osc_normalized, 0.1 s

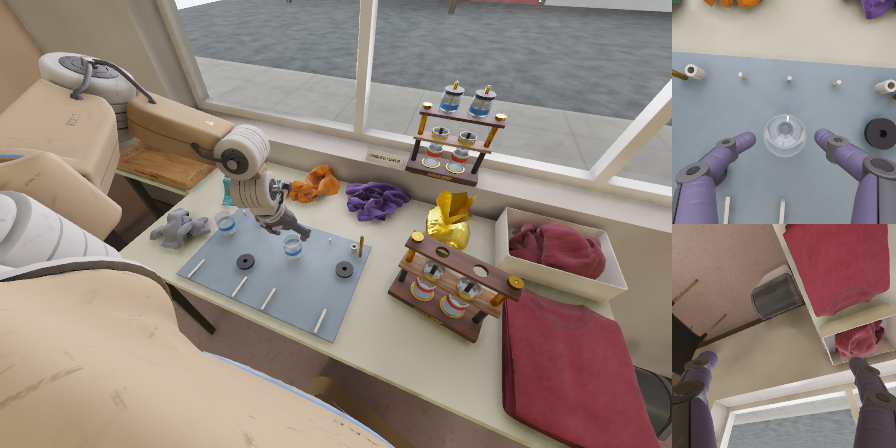R 460 -431 371, 40 -10 -91, 26 97 0, 126, tips 0 -74 146, 0 74 147. L 365 398 106, 32 12 -94, 35 -94 0, 57, tips 0 38 145, 0 -36 146. Base. Head 36 48. Camera 90 46 626, 54 39 -74, 59 -81 0

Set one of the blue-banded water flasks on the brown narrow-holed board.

[0.000, 0.000, 0.000, 0.000, 0.000, 0.000, -1.00, 0.000, 0.000, 0.000, 0.000, 0.000, 0.000, 0.000, 0.000, 0.000, 0.000, 0.000, 0.000, -0.04, 0.000, 0.000, 0.000, 0.000, 0.000, 0.000, 0.000, 0.000, 0.000, 0.000, 0.000]
